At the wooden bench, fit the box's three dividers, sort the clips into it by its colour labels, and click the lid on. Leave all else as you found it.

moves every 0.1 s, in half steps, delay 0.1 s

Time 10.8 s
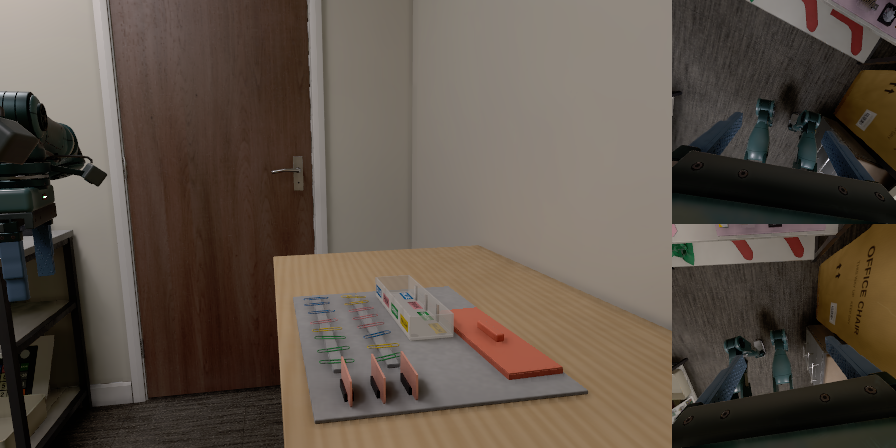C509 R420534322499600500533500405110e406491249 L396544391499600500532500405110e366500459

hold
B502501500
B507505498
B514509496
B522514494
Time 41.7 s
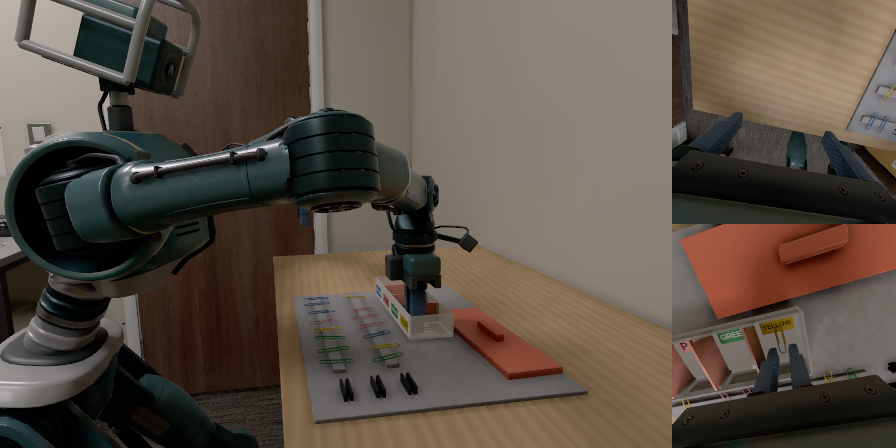C509 R527574422500600500515500401015e496504355 L476544517499600500515501401110e424510568

R489418485
R479416466500498500507
R463450439
R450498422
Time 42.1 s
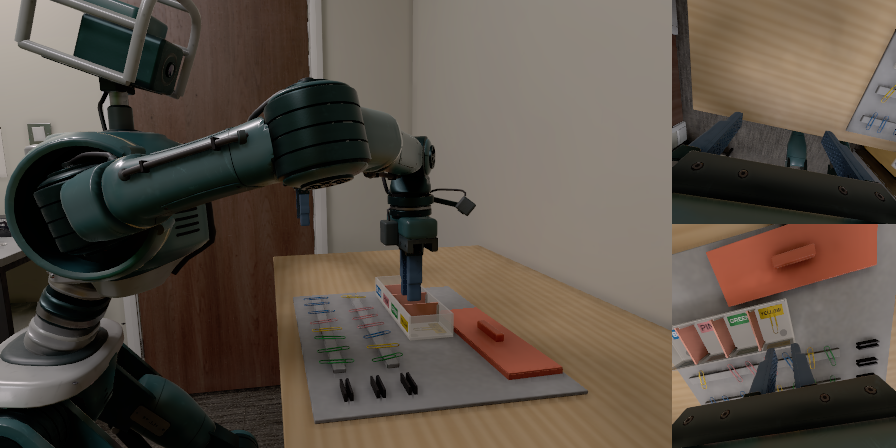C509 R524558418500600501515500401022e493498351 L476544517499600500515500401110e424510568

R461548439e471516439
R482572470
R497562494
R498538498
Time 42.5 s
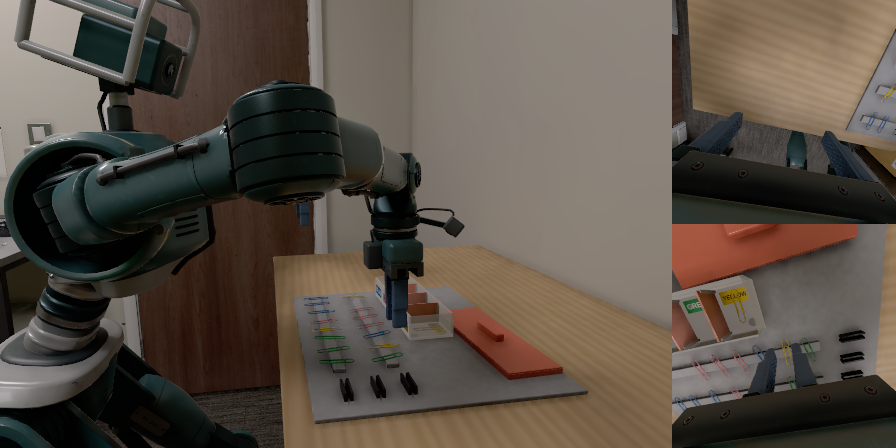C509 R517568407500600500516500401022e487500339 L476544517499600500515500401110e424510568

R500516500
R500508500
hold
hold
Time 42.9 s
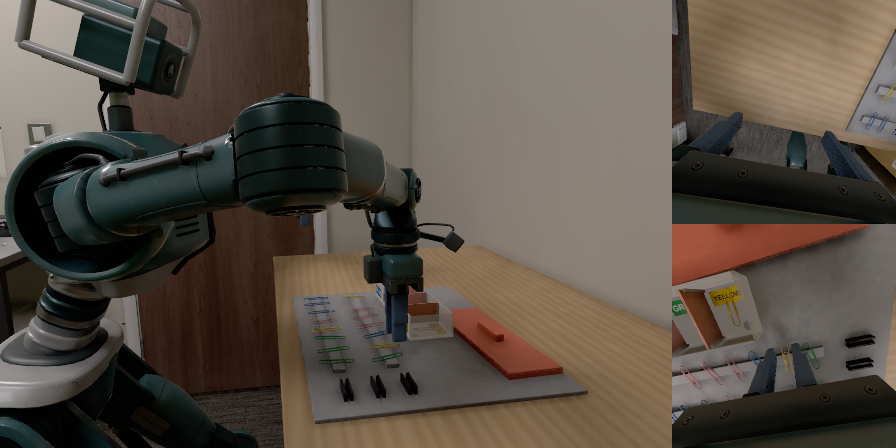C509 R517571407500600500515500401022e488503339 L476544517499600500515500401110e424510568

R500500500
hold
R500502500
R500512500
R500522498
R500522498
R500514500
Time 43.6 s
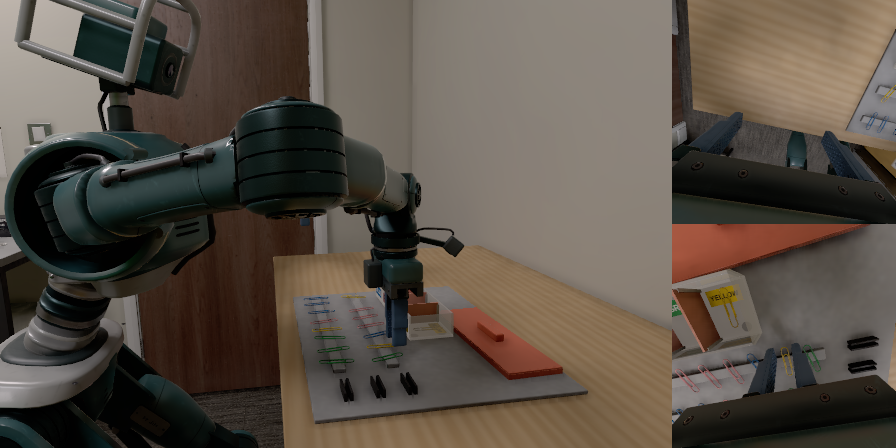C509 R517573407500600500515500401022e488504339 L476544517499600500515500401110e424510568

R502506500
hold
R500500500
R500500500498500500486
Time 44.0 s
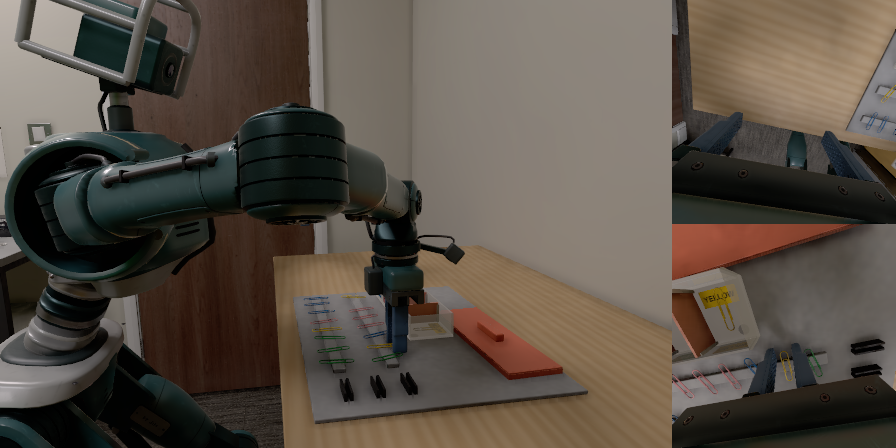C509 R517575407500600500515500401022e488504339 L476544517499600500515500401110e424510568

hold
hold
hold
R500496500
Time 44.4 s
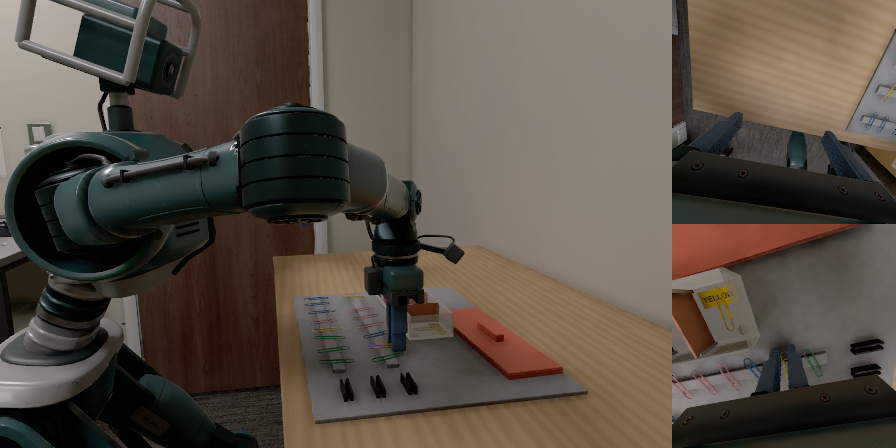C509 R517575407500600499515499401010e488504340 L476544517499600500515501401110e424510568

R500476500
R502450504
R515432515
R532428531
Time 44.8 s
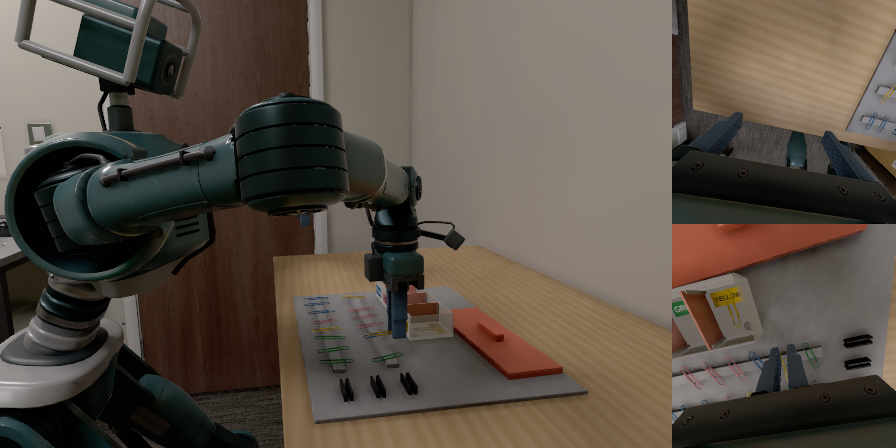C509 R518568407500600500515499401010e488502340 L476544517499600500515501401110e424510568

R554448551e525474560
R569480564e534490577
R569516562500502500500e535508581
R560542553
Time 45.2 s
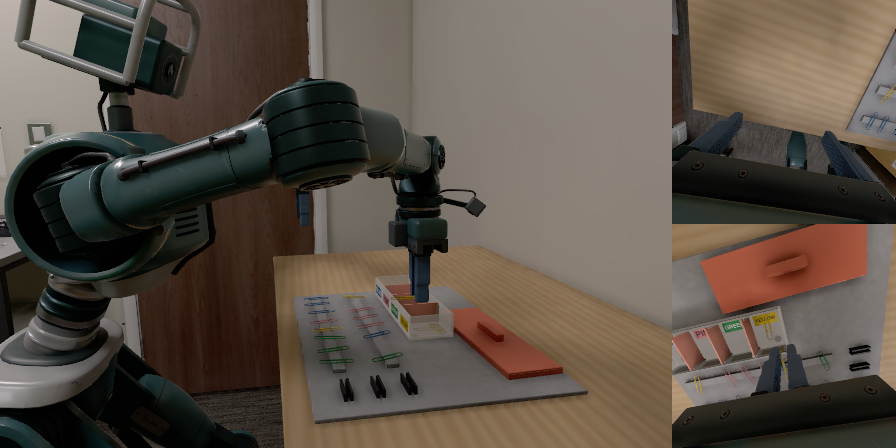C509 R529560418500600499515499401010e492498351 L476544517499600500515501401110e424510568

R538560531
R515566511
R502552500
R500530500
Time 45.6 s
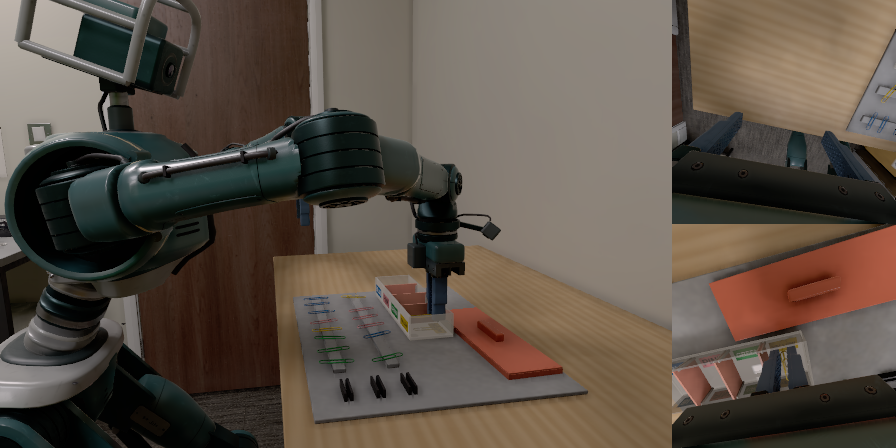C509 R536572424500600499515500401010e497504361 L476544517499600500515501401110e424510568

R498512500
hold
hold
hold
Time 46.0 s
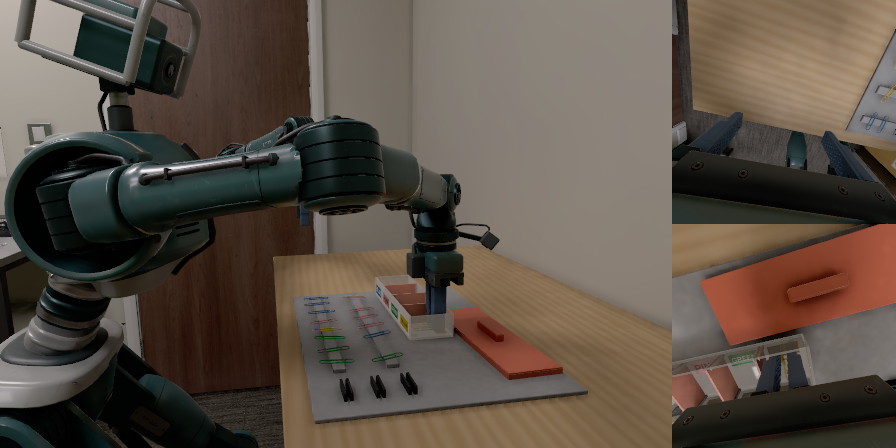C509 R536574424500600500514500401010e497506361 L476544517499600500515500401110e424510568

R500500500500500500505
hold
hold
hold
R500496500
